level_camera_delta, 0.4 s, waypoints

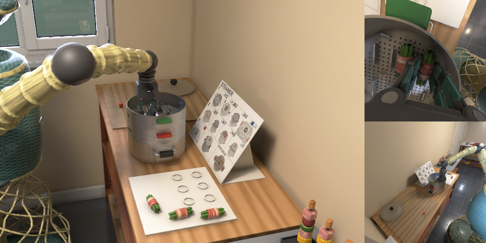R -124 732 1485, 0 100 0, -96 0 -27, 31. Base. Camera 927, 1 45 89, 100 -3 0

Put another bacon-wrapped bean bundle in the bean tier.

R500500500501499500506 B500500500
